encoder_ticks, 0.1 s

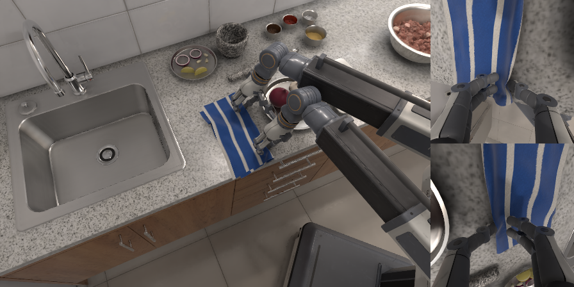R joints 16 87 210 13 -74 -62, 722 -315 26, 28 14 -95, 68 67 30, 15, tips 0 -17 145, 12 15 146, -12 14 147. L joints -39 87 212 -16 -83 86, 598 -188 26, 24 17 -96, -66 -69 -29, 15, tips 0 17 145, 12 -14 146, -12 -15 146. Torso joints 663. Camera 578 261 858, 19 -43 -88, -93 -37 -1
2235,3038,210,2193,1208,1337,15,0,-17,145,12,15,146,-12,14,147,1602,3039,212,1860,1106,3031,15,0,17,145,12,-14,146,-12,-15,146,663

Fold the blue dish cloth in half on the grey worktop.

2236,3038,209,2193,1208,1337,35,0,-27,145,12,25,146,-12,25,147,1600,3039,212,1860,1105,3032,34,0,26,145,12,-25,147,-12,-26,147,663
